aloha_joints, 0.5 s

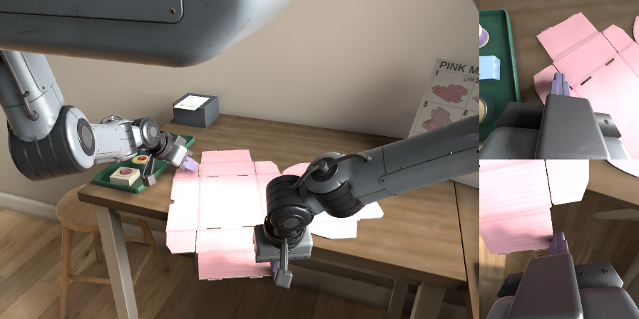R joints 31 38 -103 104 -10 -56 84, 250 -94 723, 28 14 -95, 44 -90 0, 0. L joints 1 -11 24 74 -26 -35 -25, 531 222 741, 67 -25 -70, -35 -94 0, 0. Torso joints 678. Base. Camera -336 -243 1289, 82 31 -48, 35 -94 -1
[0.015, -0.187, 0.419, 1.297, -0.461, -0.608, -0.442, 0.00, 0.549, 0.662, -1.798, 1.813, -0.167, -0.970, 1.469, 0.00, 0.678, 0.000, 0.000, 0.000]

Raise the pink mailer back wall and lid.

[-0.124, -0.185, 0.396, 1.457, -0.522, -0.618, -0.360, 0.00, 0.565, 0.718, -1.917, 1.897, -0.020, -0.982, 1.358, 0.00, 0.678, 0.000, 0.000, 0.000]
